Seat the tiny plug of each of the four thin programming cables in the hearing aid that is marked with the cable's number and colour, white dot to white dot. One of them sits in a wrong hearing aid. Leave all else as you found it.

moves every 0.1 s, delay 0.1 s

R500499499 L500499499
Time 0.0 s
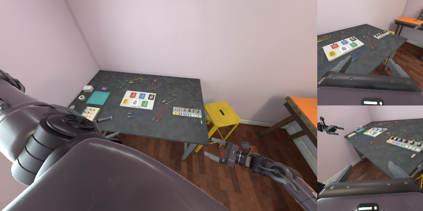C552 R572656299425539553564522574110e615588196 L433646327572540557560506420110e390546300

B503499495
B509498483
B517495466
B525492452
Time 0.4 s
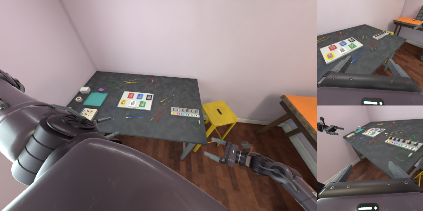C551 R573656300425540553564522574110e617588198 L433646327572540557560506420110e389546299

B531491442
B533490436
B533489435
R499499497 B530490440
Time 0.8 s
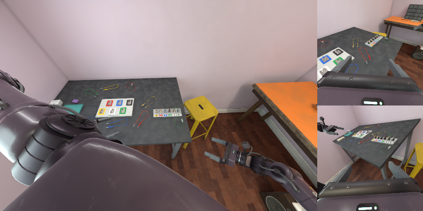C552 R573656299425540553564523574110e615588197 L433646326572541556560506420110e386546295

B526492450
B519494462
B511497478
hold
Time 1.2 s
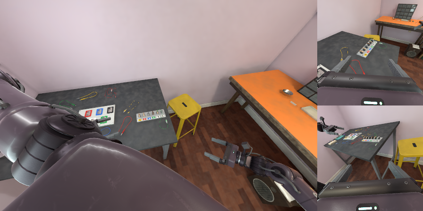C552 R572656298425539553564523574110e614588195 L432646326572541556560506420110e387546297

hold
hold
hold
hold
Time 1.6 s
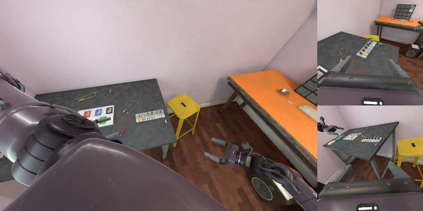C552 R573656299425540553564522574110e616588196 L433646327572540556560506420110e391546300

hold
hold
hold
hold
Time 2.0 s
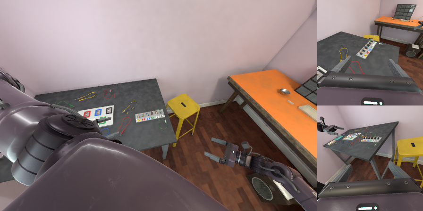C552 R572656299425539553564522574110e615588195 L433646327572540557560506420110e390546299

hold
L514502508496493502460
L529505518492487504460e499483495
L535504519491486504460e500486497
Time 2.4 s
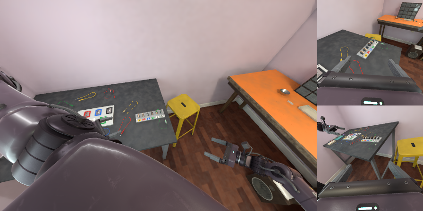C552 R573656299425539553564522574110e616588196 L437647330567544560565503424110e390545299

L534504518491485504500
L532504519492484504460
L532504518493484503460
L532505518494484502460
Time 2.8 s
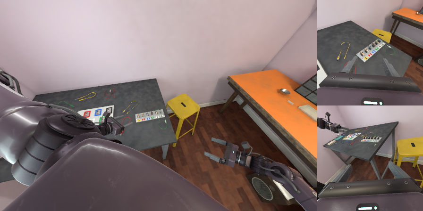C552 R572656299425539553564522574110e615588196 L452649339549556567581499442067e389542298

L532504519495483503460
L532503519496482503500
L532503519497482502500
L531503519498482502500
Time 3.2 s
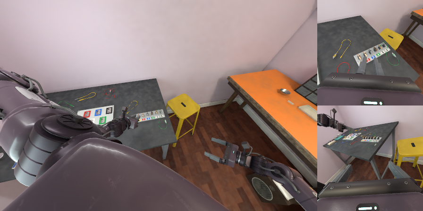C552 R572656299425539553564522574110e615588195 L467652348528562573594498465020e392553305

L531504519500482502500
L530505517501483501500
L528507516501484501500
L526510515502485501500e539532521
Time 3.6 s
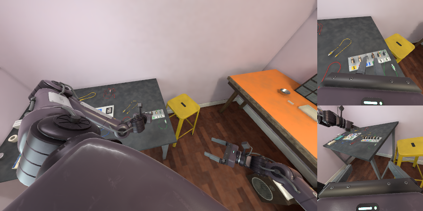C552 R572656299425539553564522574110e615588195 L481654356507563577600500491020e404570315

L524512513503486500500e542527520
L524513513503486500500e541526515
L523513512503487500500e539526509
L517509508503491500500
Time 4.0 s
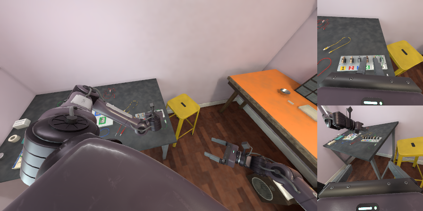C552 R572656299425539553564522574110e615588195 L492660363489559580599500513020e421582324

L510505504502495500500
L504502501501497500500
hold
L499500499
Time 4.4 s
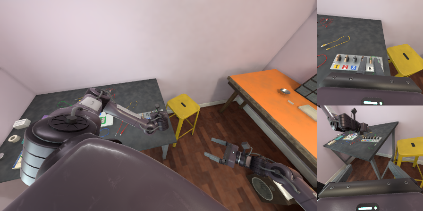C552 R572656299425539553564522574110e615588195 L496662365483557580598500521020e431588325

hold
hold
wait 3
L499498498
hold
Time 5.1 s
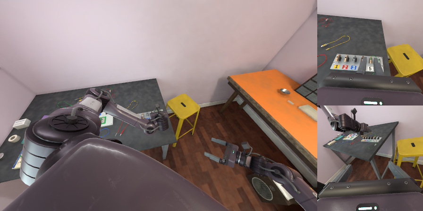C552 R572656299425539553564522574110e615588195 L496663365483557580598500521020e431588325

L499499498
hold
L499499499
L499501500
L500511506
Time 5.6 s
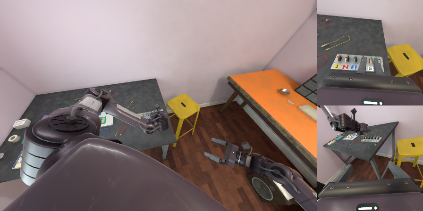C552 R572656299425539553564522574110e615588195 L496662365483557580598500521020e431588325

L500520513
L499524515500499500500
L499523514
L499518512
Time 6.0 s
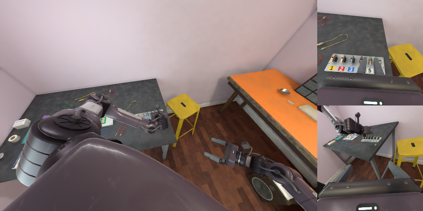C552 R572656299425539553564522574110e615588195 L496670370482557580598500522020e431594321

L498511510
L498507508
L498505507500500500500
L498503505
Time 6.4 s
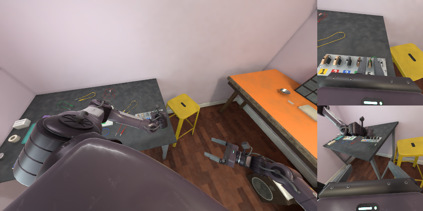C552 R572656299425539553564522574110e615588195 L495676375482557580598500522020e432598318

hold
hold
L500499499500500500480
hold
hold
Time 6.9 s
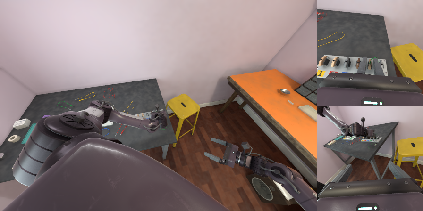C552 R572656299425539553564522574110e615588195 L495677377482557580598500522020e432599317

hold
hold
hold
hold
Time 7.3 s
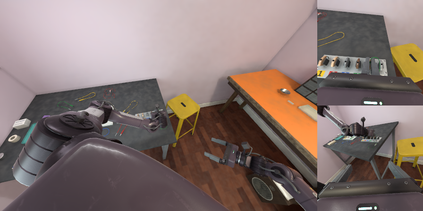C552 R572656299425539553564522574110e615588195 L495677377482557580598500522004e432599317

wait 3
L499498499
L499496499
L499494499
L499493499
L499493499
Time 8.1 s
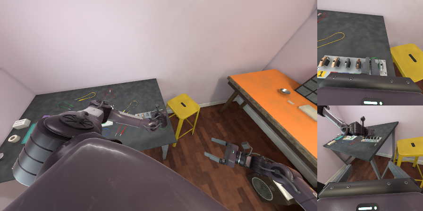C552 R572656299425539553564522574110e615588195 L495676377482558580598500522005e431599317

L498493498
L491494497
L483496496
L479498495
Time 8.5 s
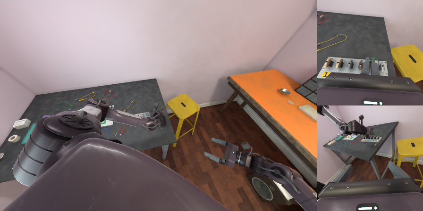C552 R572656299425539553564522574110e615588195 L492674376482557580598501522004e429597318

L480501495
L488503496
L496503498
hold
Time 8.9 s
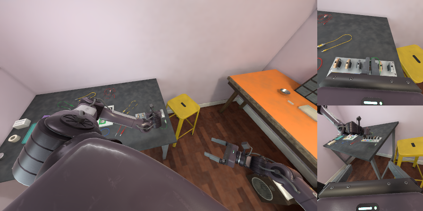C552 R572656299425539553564522574110e615588195 L486674375482557580598500522004e424594318

hold
hold
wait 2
L500501499
L501503499
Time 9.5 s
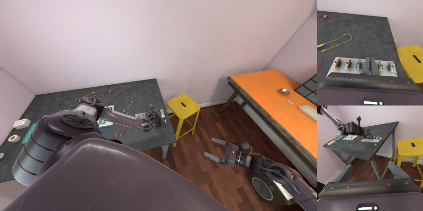C552 R572656299425539553564522574110e615588195 L486675375482557580598500522004e424594317

L500503499
L500503499
L500504499
L500504499
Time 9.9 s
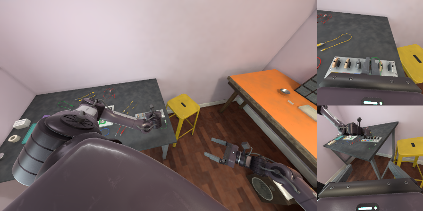C552 R572656299425539553564522574110e615588195 L486676375481557580597500522004e425595317

L500504499
L500505499
L500506499
L500505499
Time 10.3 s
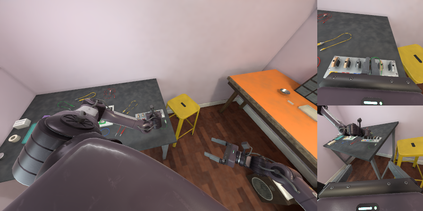C552 R572656299425539553564522574110e615588195 L486677375481557580597500522004e426596317

hold
hold
L500504499
L500502499
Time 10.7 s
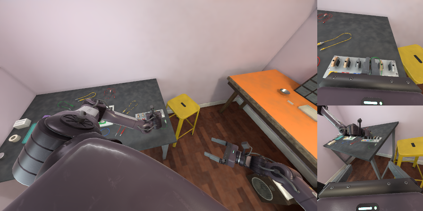C552 R572656299425539553564522574110e615588196 L486677376481556580597500523004e426596318

L500501499
hold
hold
L500503499
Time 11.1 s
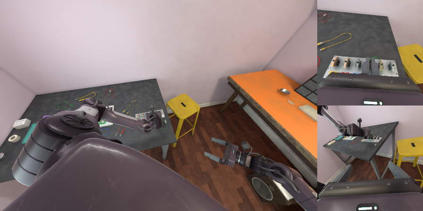C552 R572656299425539553564522574110e615588195 L486677375481557580597501523004e426596317

L500504499
L500506499
L500508499
hold
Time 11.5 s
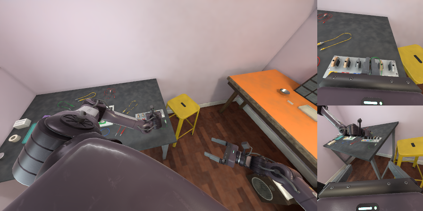C551 R572656299425539553564522574110e615588196 L486677376481556580597500523004e426596318

hold
L500505499
L500503499
L500502499
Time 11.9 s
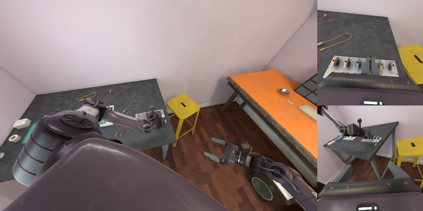C552 R572656299425539553564522574110e615588196 L486677376481556580597500523004e427596318

hold
hold
L500501499500501500512
hold
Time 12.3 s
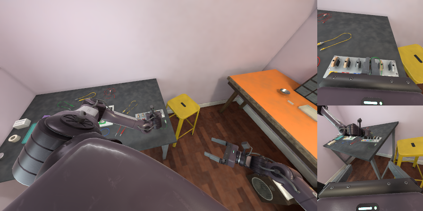C552 R572656299425539553564522574110e615588196 L486677375481557580597501522004e426596318

hold
L500501499499500499500
hold
hold
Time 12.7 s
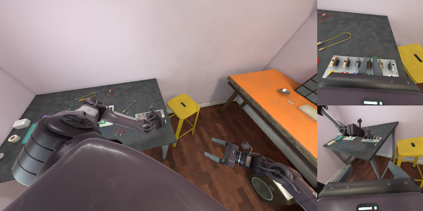C552 R572656299425539553564522574110e615588195 L486678375482557580598500522016e426596317

L499497496
L500494493
L502491491
L503490490
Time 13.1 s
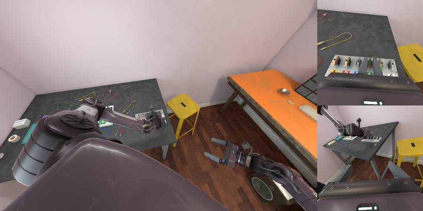C552 R572656299425539553564522574110e615588195 L486676373482557580598500522016e425595317

L503486488501500500500
L503477486502500500500
L503469484502500501500
L503465483502500501500
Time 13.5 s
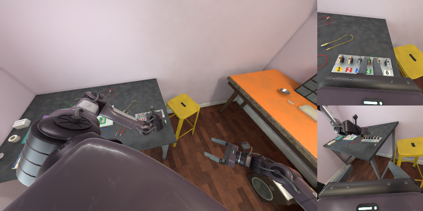C552 R572656299425539553564522574110e615588195 L488668368482556581598500522016e426590322

L504463482502500500500e519468525
L503462482503500500500e519463523
L502469486
L500483492501499501500
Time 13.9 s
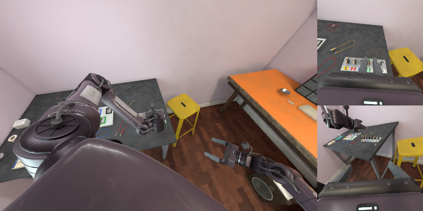C552 R572656299425539553564522574110e615588195 L489652360483553583598499521016e433575332

L499494496
hold
hold
hold
hold
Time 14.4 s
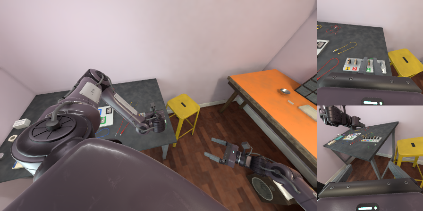C552 R572656299425539553564522574110e615588195 L490649359481553583598500522016e434571334

L494502500497502501500
L489504502493503502500
L486504502492503503500
L486503503493503503500
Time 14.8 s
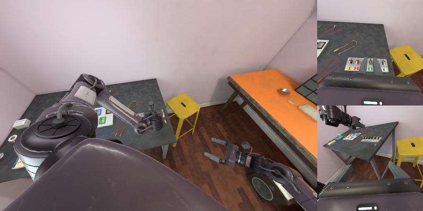C552 R572656299425539553564522574110e615588195 L487651360482558579598504519016e427574330

L490503503494503502500
L491502503495503501500
L493502502495503501500
L491502502495502502500
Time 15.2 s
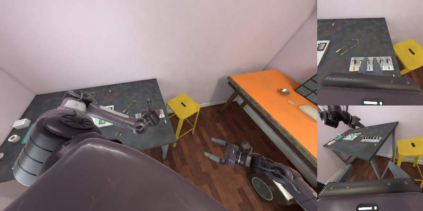C552 R572656299425539553564522574110e615588195 L482652362484565574599509514016e415585318

L491501502496502502500
L490501503496502502500
L490502503494502502500
L488503504493503502500
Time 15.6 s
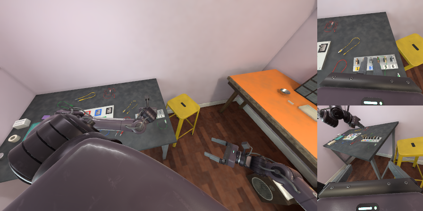C552 R572656299425539553564522574110e615588195 L479653363484571569599513510016e408595303

L485503504494503502500
L484502504494503502500
L483503507491505502500
L477505509487506503500
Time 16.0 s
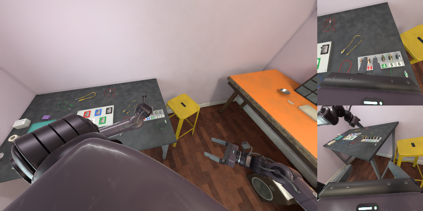C552 R572656299425539553564522574110e615588195 L473655366485578561598517502016e409607282

L472506509485507503500
L472507508485508503500
L473507507485509503500
L473506508485509502500
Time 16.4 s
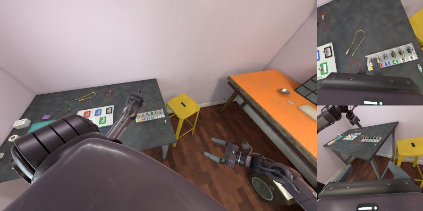C552 R572656299425539553564522574110e615588196 L461658370487589543597521486016e430622264

L472506508485509501500
L473506507485509501500
L474507507486509500500
L475508507486510500500
